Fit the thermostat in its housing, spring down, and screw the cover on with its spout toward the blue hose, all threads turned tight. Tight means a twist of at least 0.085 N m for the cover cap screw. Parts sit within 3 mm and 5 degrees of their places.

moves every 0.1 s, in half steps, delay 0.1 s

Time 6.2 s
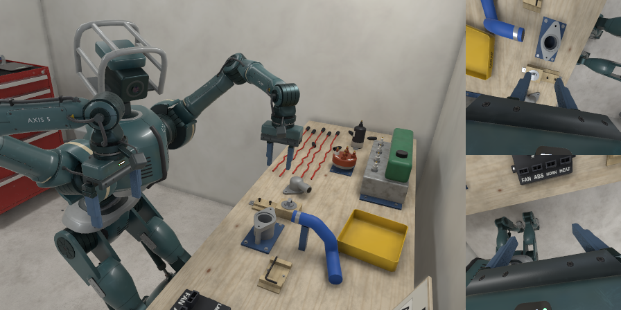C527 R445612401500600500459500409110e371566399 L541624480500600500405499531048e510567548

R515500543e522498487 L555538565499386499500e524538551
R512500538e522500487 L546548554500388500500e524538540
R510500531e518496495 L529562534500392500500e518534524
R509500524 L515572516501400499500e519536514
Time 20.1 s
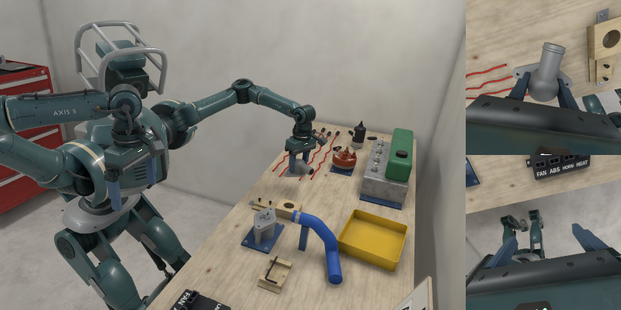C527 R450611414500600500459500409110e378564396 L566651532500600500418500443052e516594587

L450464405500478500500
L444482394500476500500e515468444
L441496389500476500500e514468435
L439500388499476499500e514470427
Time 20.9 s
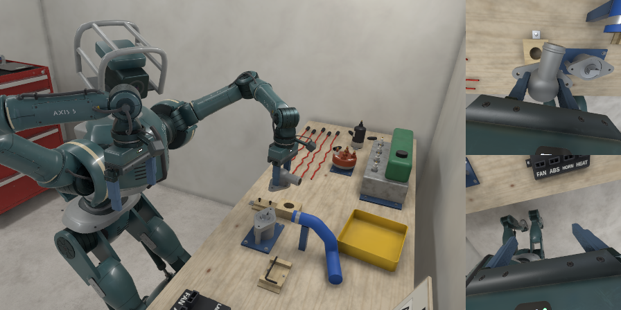C527 R450611414500600500459500409110e378564396 L542645488500600500442500418052e520583557

L444502400499478499500
L455506418499482499500
L470512444499488499500
L484520473499494501500
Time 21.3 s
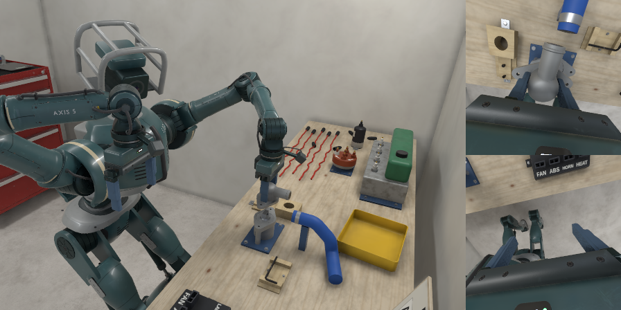C527 R450611414500600500459500409110e378564396 L532646470500600501454501411052e519581544

L495520493
L500514500500500500500
L501508501
L500502500
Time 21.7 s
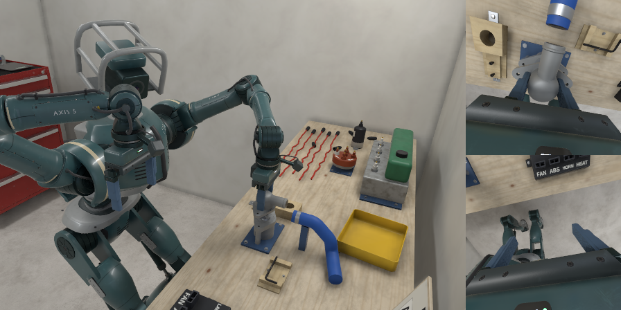C527 R450611414500600500459500409110e378564396 L530650467500600500457500410052e520583540

hold
hold
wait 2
L501502499
L501506499
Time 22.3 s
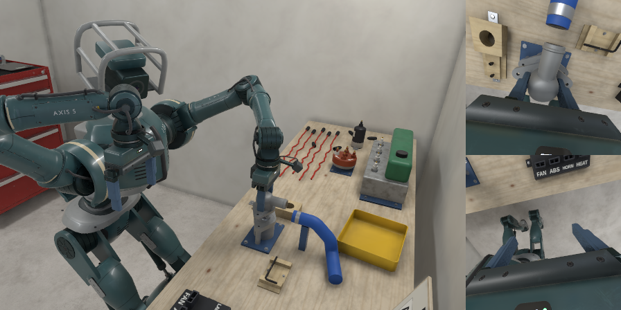C527 R450611414500600500459500409110e378564396 L530651467500600500456500410052e520583540

L503514500
L504520498
L504522498
L501518499
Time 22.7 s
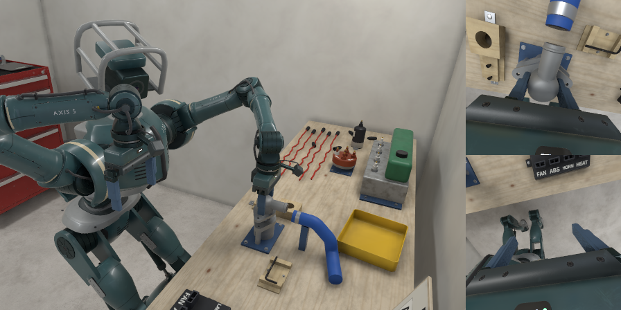C527 R450611414500600500459500409110e378564396 L530655466500600500456500410052e521585539

L501516499
L501514499
L500510500500498500500
L500506500
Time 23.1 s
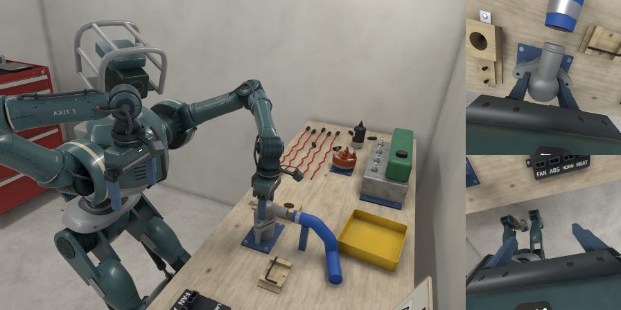C527 R450611414500600500459500409110e378564396 L531658466500600500457500410052e521586538

L500502500
L500500500
L500500500
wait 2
L500502500500500500515
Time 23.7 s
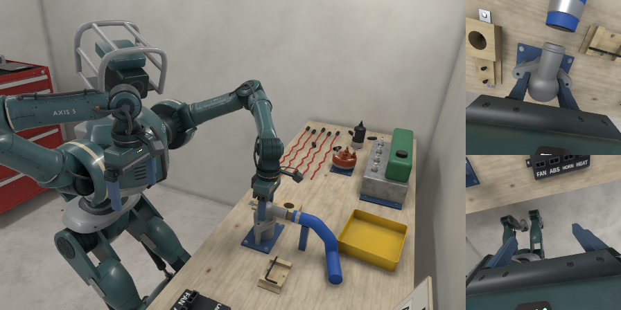C527 R450611414500600500459500409110e378564396 L531658466500600501457500410052e521586538

hold
hold
hold
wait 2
L500494500
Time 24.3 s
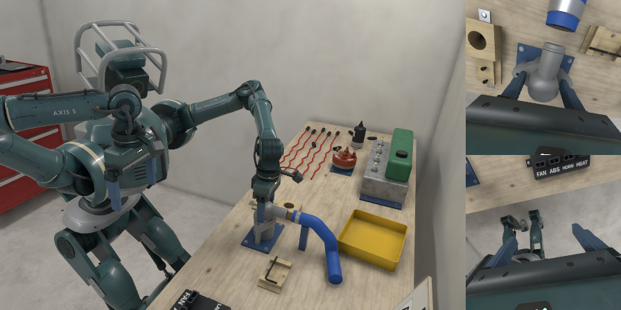C527 R450611414500600500459500409110e378564396 L531659466500600501457500410067e521586538

L500484500
L500468500
L500452500
L501444508
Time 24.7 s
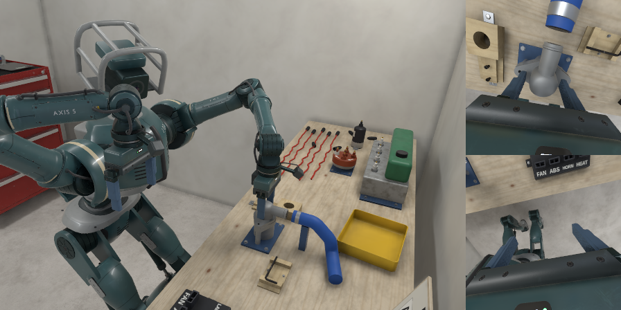C527 R450611414500600500459500409110e378564396 L531654466500600500457500410067e521585539

L500446524
L499460550e492474552
L498478578e492480578
L500494599e493492598
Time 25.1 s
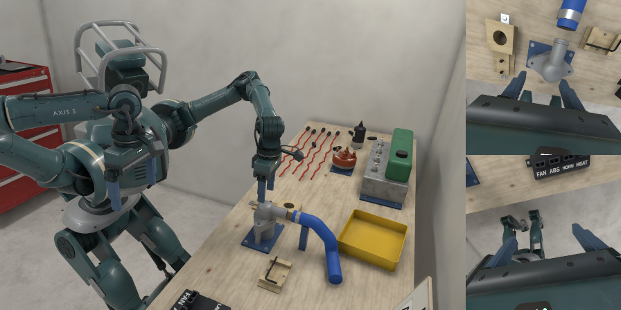C527 R450611414500600500459500409110e378564396 L530644474500600500457500410067e519580545

L500506609500502500500
L499518606
L497534597
L498552581
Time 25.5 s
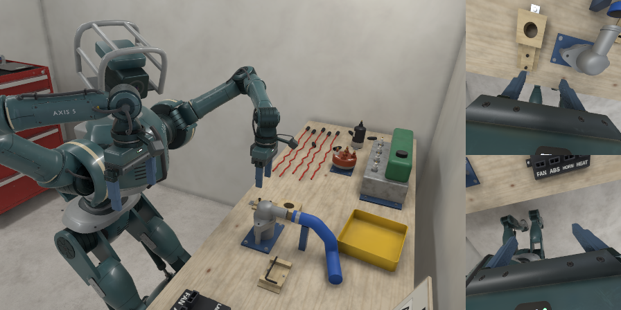C527 R450611414500600501459500409110e378564396 L530646496500600500456500410067e518581567

L499572561
L500576540e502528528
L500568521
L499548510
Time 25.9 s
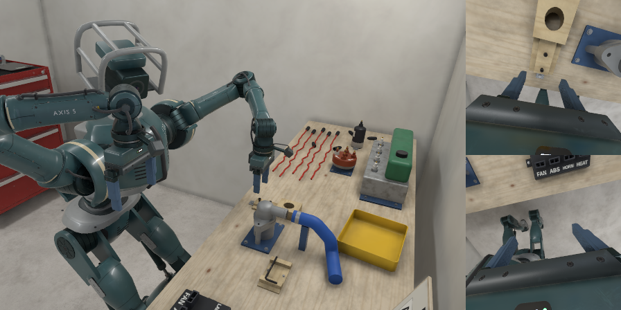C527 R450611414500600500459500409110e378564396 L530662508500600500456500410067e517588579

L500530503
L500514500
hold
hold
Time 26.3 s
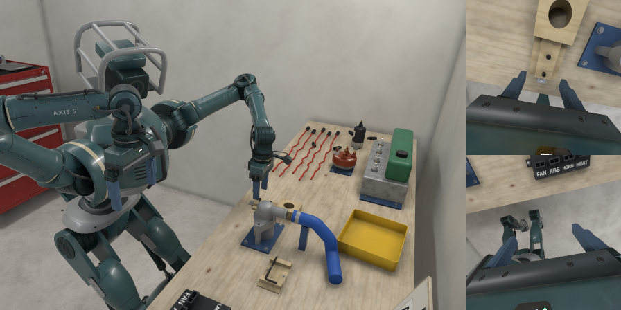C527 R450611414500600500459500409110e378564396 L530666508500600500456500410067e518590579

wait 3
L500504500500500500460
L500510500500500500460
L499520499500500500460
L500524497500500500467
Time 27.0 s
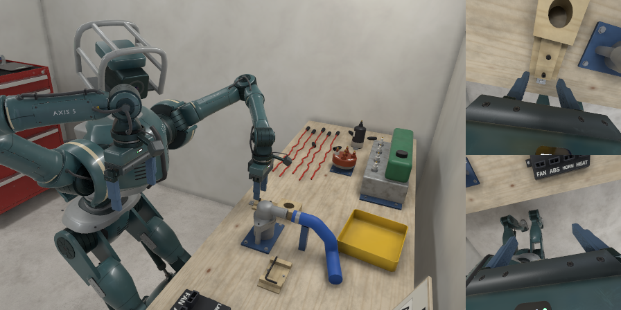C527 R450611414500600500459500409110e378564396 L530668508500600500456500410046e519591579

L501522499
L500518500
L500512500
L500508500
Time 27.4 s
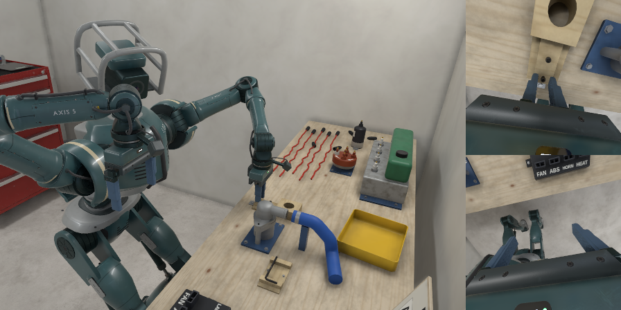C527 R450611414500600500459500409110e378564396 L530672508500600500456500410022e519592578

hold
hold
hold
L500500500500500500478
hold
